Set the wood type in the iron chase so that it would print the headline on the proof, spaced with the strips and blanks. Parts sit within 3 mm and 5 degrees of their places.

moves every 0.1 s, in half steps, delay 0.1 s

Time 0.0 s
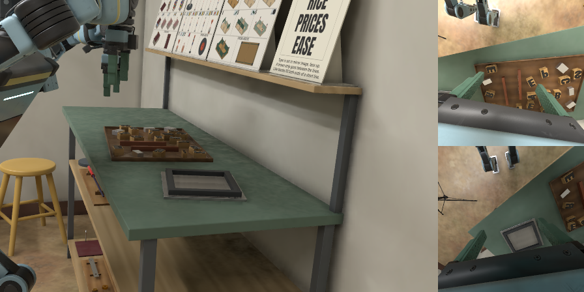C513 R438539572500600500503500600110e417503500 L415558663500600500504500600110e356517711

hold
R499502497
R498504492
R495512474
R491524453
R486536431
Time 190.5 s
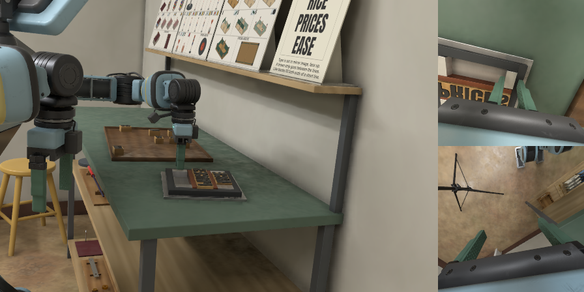C513 R435580456500600500503500600110e390538394 L481597593500600500485500599027e431553650

L491466569500532500500
L488484603501546502500
L486496625501554502500e432494563
L486500632500558500500e428492561
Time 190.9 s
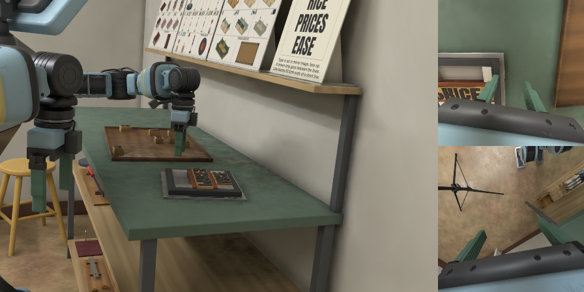C513 R435580456500600500503500600110e390538394 L479591610500600500512500599052e424550658

L486500635502562499500e425496556
L483502635503562500500e430496547
L484498636501562502500
L484500636501562502500
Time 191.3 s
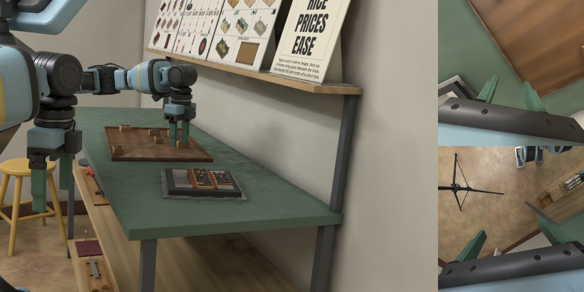C513 R435580456500600500503500600110e390537394 L475591640500600500554500584052e408549670

L484500636500562500500
L484500636501562502500
L483502635501562502500
L485504633500562500500
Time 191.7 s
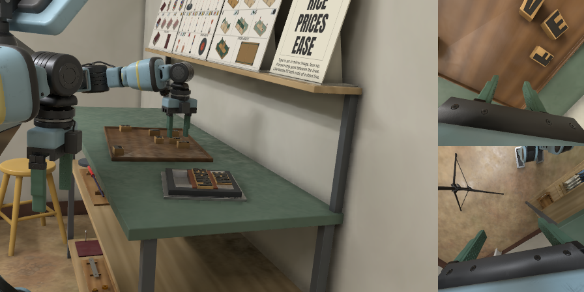C513 R435580456500600500503500600110e390537394 L471591669499600499586501551052e397549675

L485510628502560499500
L486516617503554500500
L491520584503540500500e504496499
L496518549502524499500
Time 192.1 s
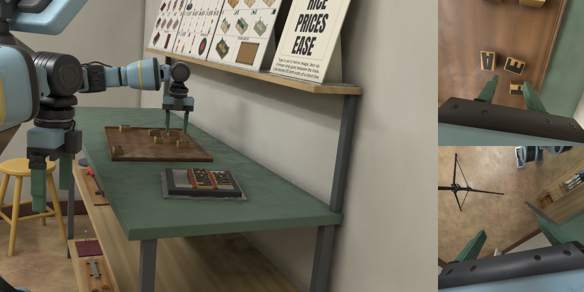C513 R435580456500600500503500600110e390537394 L467594696499600500599501512052e394549676

L499512521502512499500
L502508506
hold
hold
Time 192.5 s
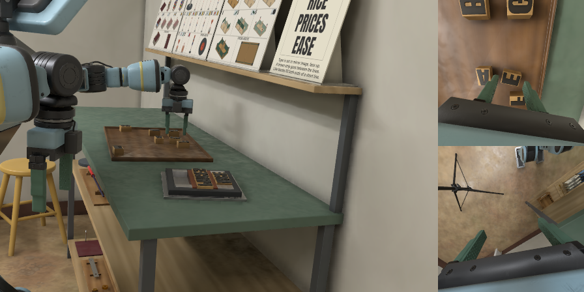C513 R435580456500600500503500600110e390537394 L467596700500600500600500504052e395549676

hold
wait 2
L498504501
L498508501
L497514500
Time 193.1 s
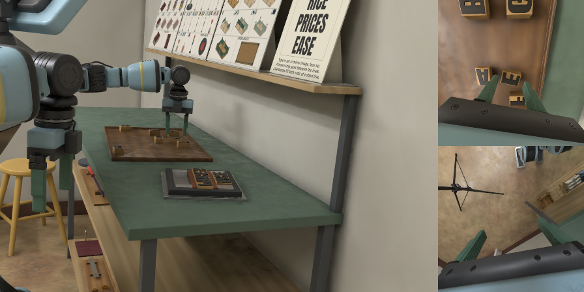C513 R435580456500600500503500600110e390537394 L467596700500600500600500504052e395549676

L499518498500502500500
L500516500
L500510500
hold
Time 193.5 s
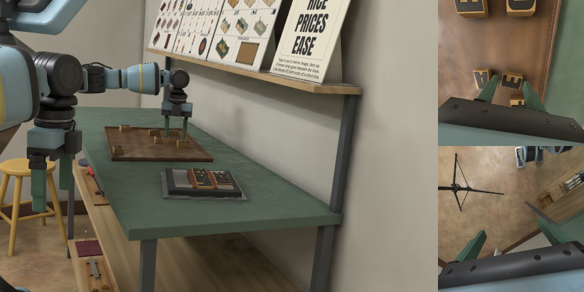C513 R435580456500600500503500600110e390537394 L467599700500600500600500503052e394550676

L500502500
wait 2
L501500502500500500460
L500498500500500500460
L500498500500500500460
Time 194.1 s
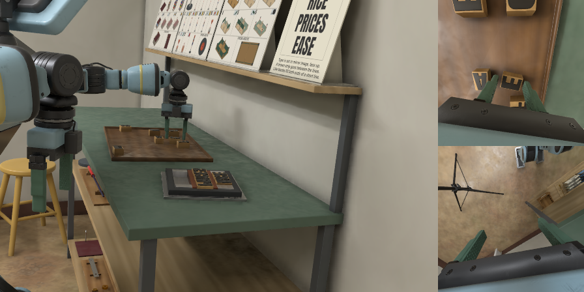C513 R435580456500600500503500600110e390537394 L467600701500600500600500503052e394550676

L500500500
hold
L500500500500500500460
L500500500500500500490
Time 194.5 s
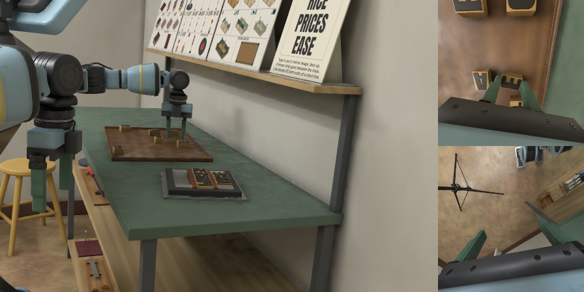C513 R435580456500600500503500600110e390537394 L467600701500600500600500503041e394550676

L500500500500500500490
L500500500500500500490
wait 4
L500492500
L500478500
L500458497
L501446489
L505454465
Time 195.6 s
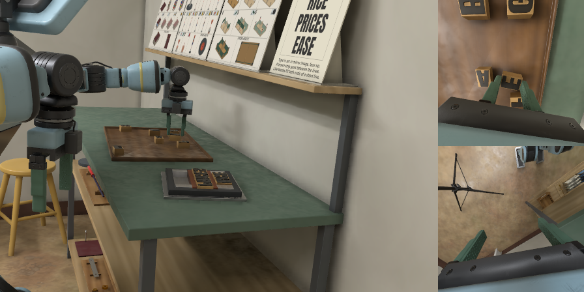C513 R435580456500600500503500600110e390537394 L467595700500600500600500503041e395549676

L508474440500498500500
L511488409500496500500
L515498385498496501500
L516500374e512498496
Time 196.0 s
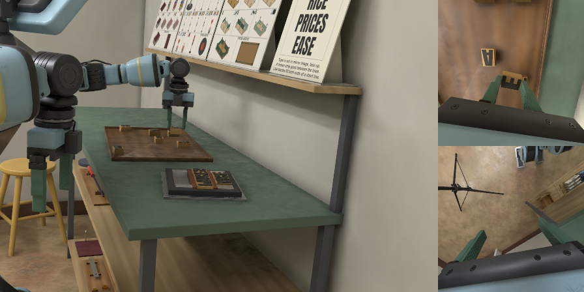C513 R435580456500600500503500600110e390537394 L468588688500600501600500505041e394548676

L515500369498498501500
L517500368499496498500
L517502368499496498500
L517500368498496501500
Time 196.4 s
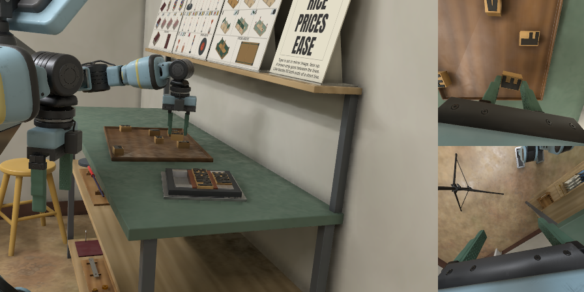C513 R435580456500600500503500600110e390537394 L472588660500600501600500507041e399548674

L517500368498496501500e556500470
L515502369e559498465
L516500371499496498500e567498456
L516500371e569502449
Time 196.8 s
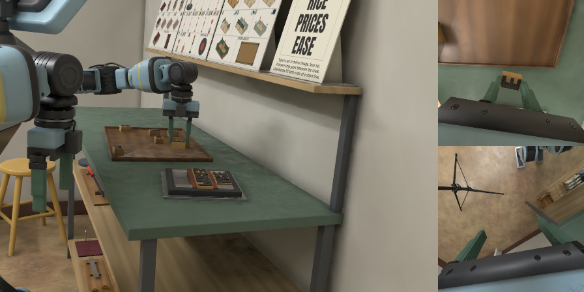C513 R435580456500600500503500600110e390537394 L476588631500600501600500509041e411549668

L516500371498498501500e572500439
L516500371498496501500e571500432
L515502369e567500427
L515502369499496498500
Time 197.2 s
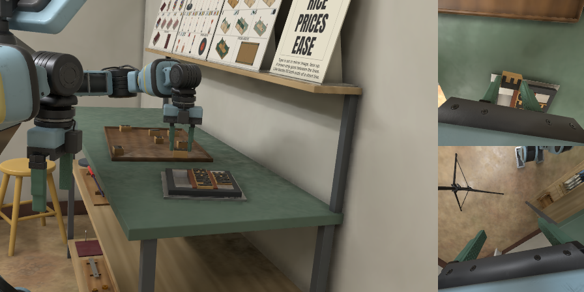C513 R435580456500600500503500600110e390537394 L480589603499600500599501512041e427549655

L516502371
L515508379499498498500
L514512393500498500500
L509514426e528500439
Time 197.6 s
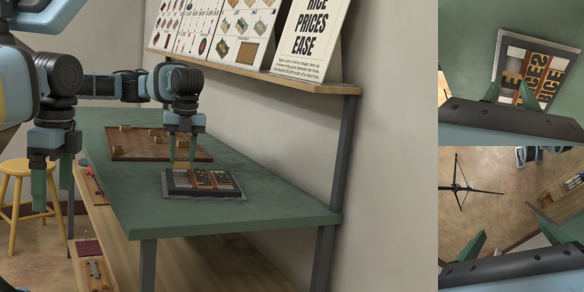C513 R435580456500600500503500600110e390537394 L484589575500600500599500515041e440549636

L506512457499498498500e512500470
L503508482e504502489
hold
L500502500
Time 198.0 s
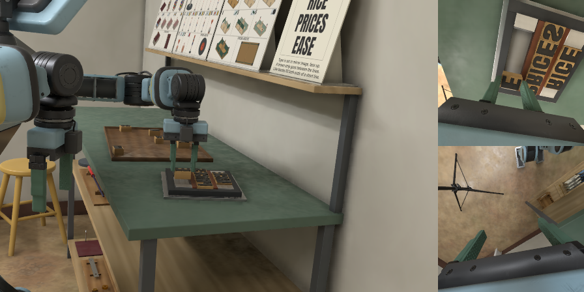C513 R435580456500600500503500600110e390537394 L485592564500600500599500516041e444550627

hold
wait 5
L501500502
L501502504
L501504504500502500500
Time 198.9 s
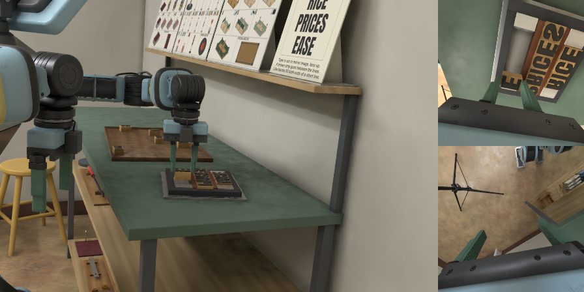C513 R435580456500600500503500600110e390537394 L485592564500600500599500516041e444550627

L501506502
L500508500
L499508498
L500508500
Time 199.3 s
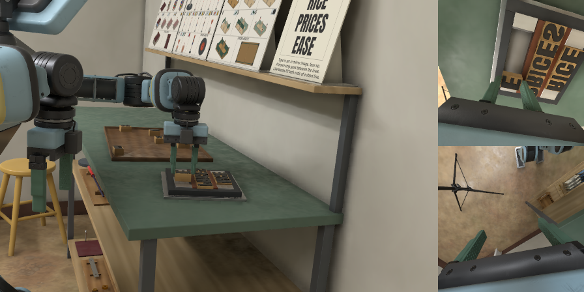C513 R435580456500600500503500600110e390537394 L485594564500600500599500515041e444550627

L500508500
L501508502
L503504500
L504504499
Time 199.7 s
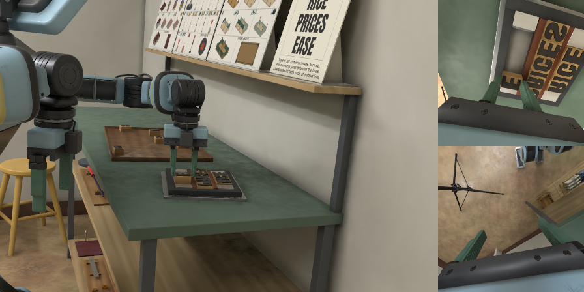C513 R435580456500600500503500600110e390537394 L486595564500600500599500515041e444551627

L502506499
L499508498
L499508498
L500508497
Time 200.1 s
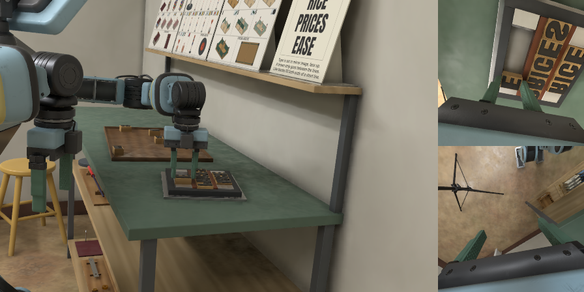C513 R435580456500600500503500600110e390537394 L486597564500600500599500515041e444552627

L500508497
L500508497
L500508497
L502506499
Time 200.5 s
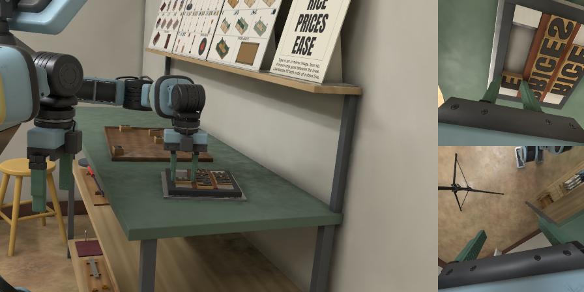C513 R435580456500600500503500600110e390537394 L486599564500600500599500515041e444553627

L500504500
hold
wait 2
L500500500500500500510
L500500500500500500504
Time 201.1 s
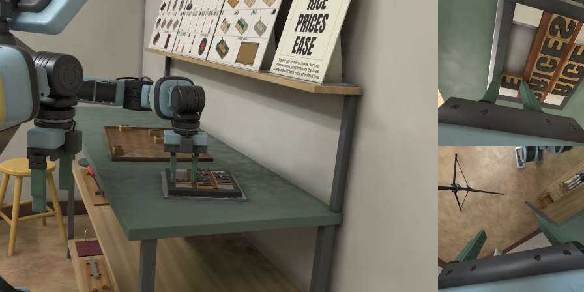C513 R435580456500600500503500600110e390537394 L486599563500600500599500515041e444553626

hold
hold
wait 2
L500490500
L498478504500498500507
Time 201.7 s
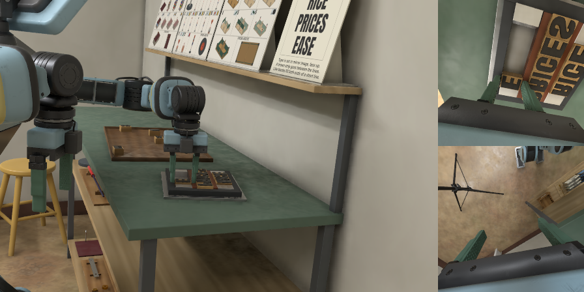C513 R435580456500600500503500600110e390537394 L486599563500600500599500515045e444553626

L495464519500492500500
L491460543500484500500
L482472576500474500500e472484564
L475488605500464500500e455492588
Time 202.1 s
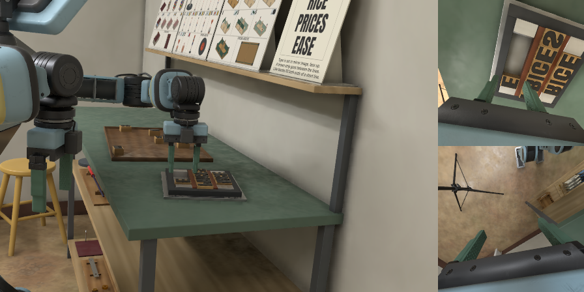C513 R435580456500600500503500600110e390537394 L485593568500600500598500521052e443551630

L472498624500456500500e442502596
L468500629498454501500e430502598
L469500630500452503500e425498589
L469500630501452502500e419498584
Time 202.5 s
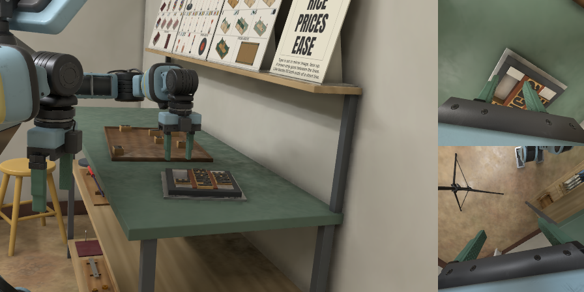C513 R435580456500600500503500600110e390537394 L479591593501600500587500550052e430550651

L469500630501454502500e417498572
L468502632501454502500e412500566
L469498630500454500500e410496558
L467502630501454502500e415496548
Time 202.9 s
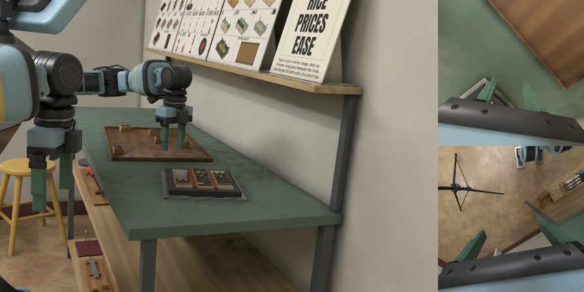C513 R435579456501600500503500600110e390537394 L472591622500600500563500577052e412549667

L469498630501452502500
L469500630500452500500
L469500630502454499500
L469500630503454500500
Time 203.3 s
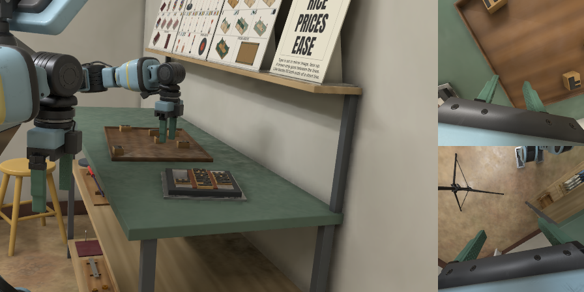C513 R435580456500600500503500600110e390537394 L464591650500600499532501595052e394549676

L469500630500454500500
L468504629500454500500
L470510622502456499500
L475516608503460500500
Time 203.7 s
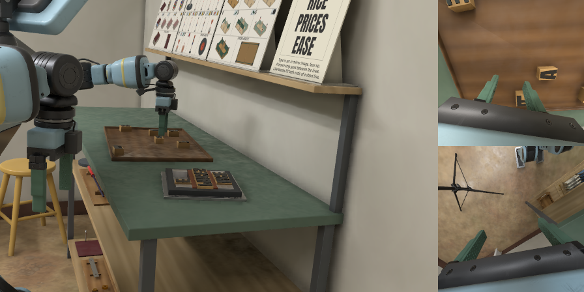C513 R435580456500600500503500600110e390537394 L457591679500600499497501600052e381548680

L482518579501472502500
L489518547500484500500
L496514521502492499500
L499506506
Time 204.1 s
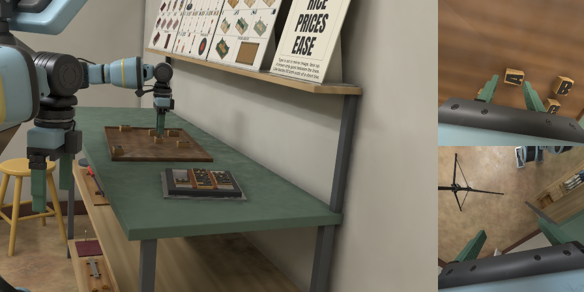C513 R435580456500600500503500600110e390537394 L452595697500600499475501597052e378548680

L500502500
hold
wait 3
L500502500
L498508501
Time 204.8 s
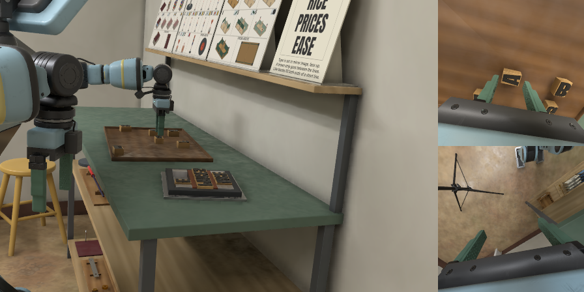C513 R435580456500600500503500600110e390537394 L452596697500600500474500597052e378548680

L497516500
L499520498
L500516500
L500510500
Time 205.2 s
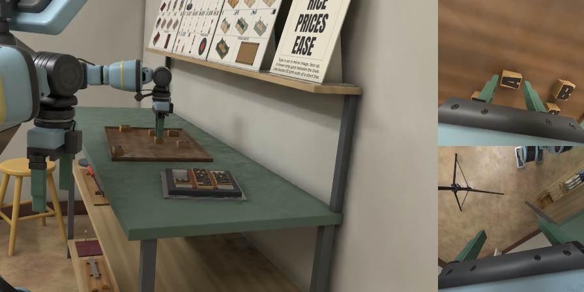C513 R435580456500600500503500600110e390537394 L452599697500600500474500597052e377548680

hold
hold
hold
L500500500498500501460
L500500500498500501460
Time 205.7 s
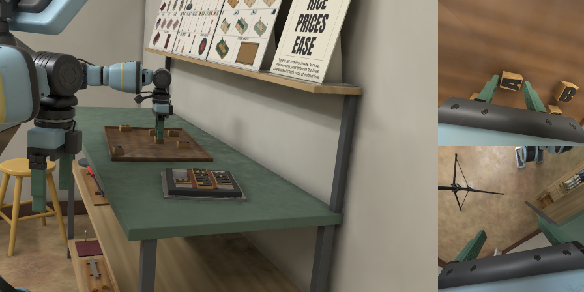C513 R435580456500600500503500600110e390537394 L452600697500600500474500597052e377548680

L501500502500500500460
L501500502502500499490
L500500500500500500490
L499500498500500500490
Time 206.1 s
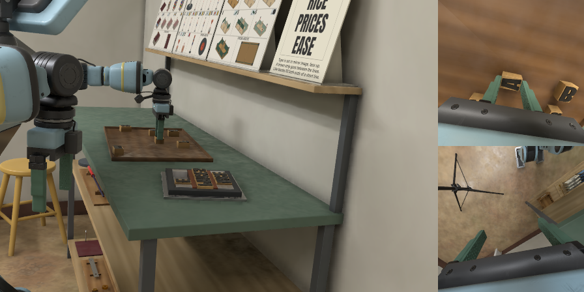C513 R435580456500600500503500600110e390537394 L452600698500600500474500597041e378548680

hold
hold
hold
hold
L501490502
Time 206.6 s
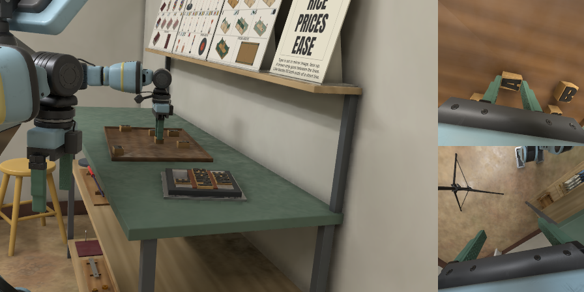C513 R435580456500600500503500600110e390537394 L452600697500600500474500597041e377548680

L500476500
L502456496500498500500
L504444489500496500500
L508456462500488500500
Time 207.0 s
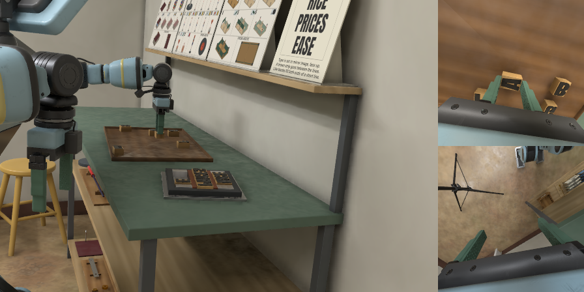C513 R435580456500600500503500600110e390537394 L452593697500600500473500596041e378547680

L515476433500478500500
L526490402500468500500
L531498380500460500500
Re498500501 L531500370500456500500e539500491
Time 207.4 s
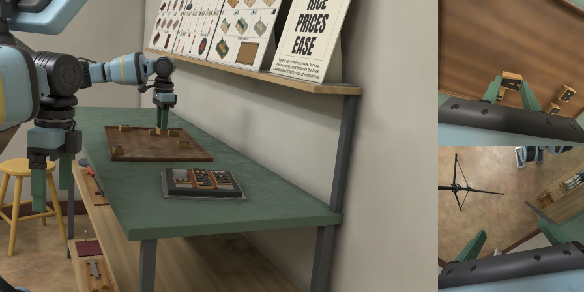C513 R435580456500600500503500600110e390537394 L457588680500600501455499589041e381547680

L532500368497456500500e551498490
L532500368497456500500
L532502368499456498500
L532500368499456498500
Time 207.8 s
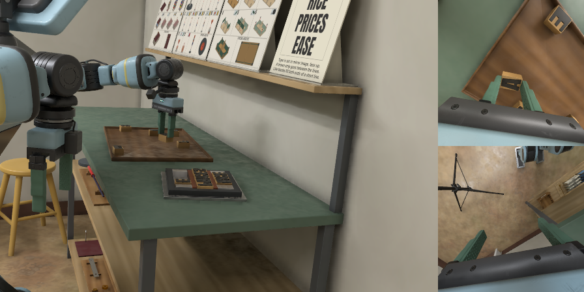C513 R435580456500600500503500600110e390538394 L464589651500600500429499570041e391548677

L532500368499456498500
L532500368500454500500e584500455
L532500368498454501500e587496445
L532500368497456500500e586498438
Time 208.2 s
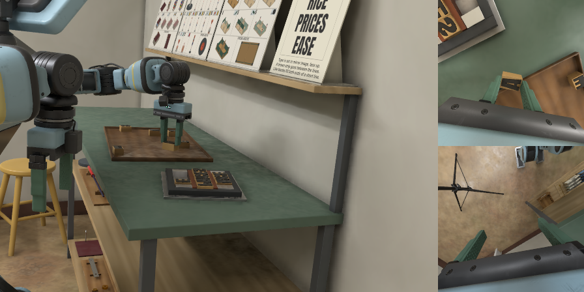C513 R435579456500600500503500600110e390537394 L471588623500600501410499543041e409549669

L532502368499456498500e586502428
L532502368499456498500e582500420
L532502368499456498500
L528508376499458498500
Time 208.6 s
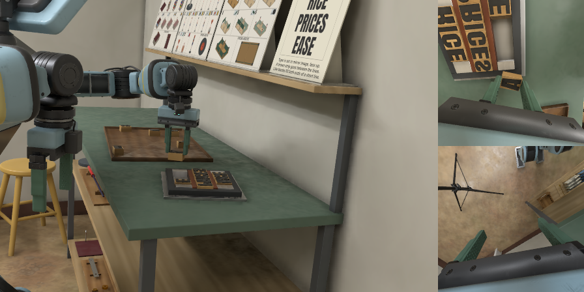C513 R435580456500600500503500600110e390537394 L478589594499600500401499511041e428549653

L526510389499462498500
L520514420500472500500
L512514451500484500500
L506510479499492498500
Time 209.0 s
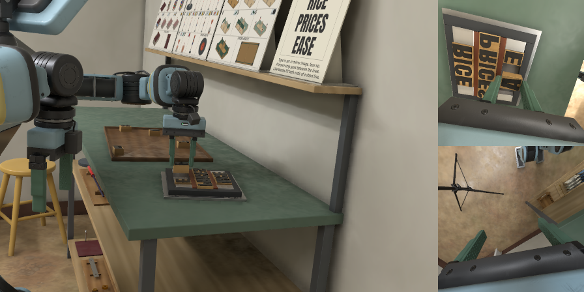C513 R435580456500600500503500600110e390538394 L484591573499600501401499486041e440550635

hold
L500502500
hold
hold
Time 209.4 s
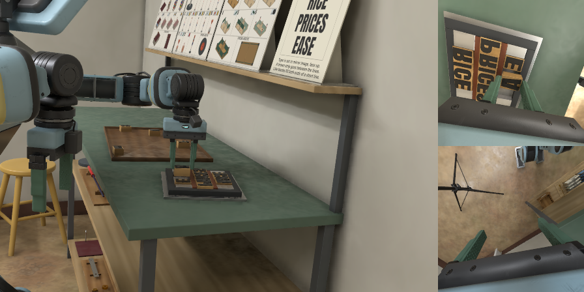C513 R435580456500600500503500600110e390538394 L484592571500600500401500484041e441551633

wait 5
L500500497
L500502497
L500506497
L500510500
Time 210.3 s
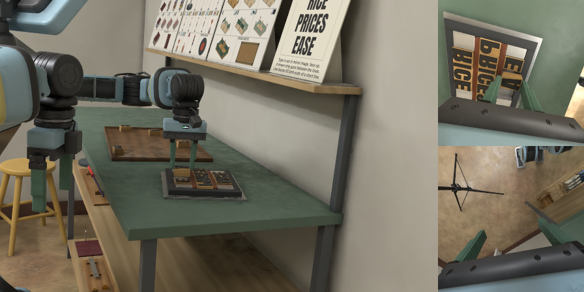C513 R435580456500600500503500600110e390538394 L484593571500600500401500484041e441551633

L500510500
L500508500
L500508500
L502506499
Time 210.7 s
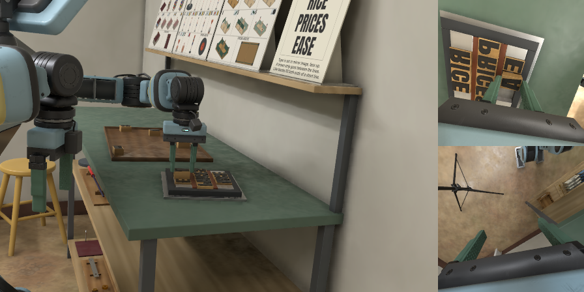C513 R435580456500600500503500600110e390538394 L484595571500600500401500484041e441552633

L506502501
L506502501
L500506500
L499510498
